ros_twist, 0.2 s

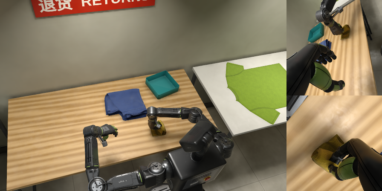R 469 -35 69, 3 -78 -63, 0 63 -78, 4, tips 16 39 123, 21 58 125, 4 58 124, -12 54 121, -28 56 109. L 385 375 262, 3 -8 -100, -34 93 -9, 59, tips 15 -10 125, 21 -84 125, 4 -84 125, -13 -85 121, -28 -87 110. Base. Camera -410 591 1673, 57 -30 -77, -38 -92 8

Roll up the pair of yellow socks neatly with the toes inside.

right_twist: {linear: {x: 0.004, y: 0.013, z: 0.001}, angular: {x: -0.07, y: -0.01, z: 0.00}}
right_gripper: {position: 0.000}
right_thumb: {thumb_x: 0.000, thumb_y: 0.000, thumb_z: 0.000}
right_index: {index_x: 0.000, index_y: 0.000, index_z: 0.000}
right_middle: {middle_x: 0.000, middle_y: 0.000, middle_z: 0.000}
right_ring: {ring_x: 0.000, ring_y: 0.000, ring_z: 0.000}
right_little: {little_x: 0.000, little_y: 0.000, little_z: 0.000}
left_twist: {linear: {x: 0.000, y: 0.000, z: 0.000}, angular: {x: 0.00, y: 0.00, z: 0.00}}
left_gripper: {position: 0.059}
left_thumb: {thumb_x: 0.000, thumb_y: 0.000, thumb_z: 0.000}
left_index: {index_x: 0.000, index_y: 0.000, index_z: 0.000}
left_middle: {middle_x: 0.000, middle_y: 0.000, middle_z: 0.000}
left_ring: {ring_x: 0.000, ring_y: 0.000, ring_z: 0.000}
left_little: {little_x: 0.000, little_y: 0.000, little_z: 0.000}
cmd_vel: {linear: {x: 0.000, y: 0.000}, angular: {z: 0.00}}
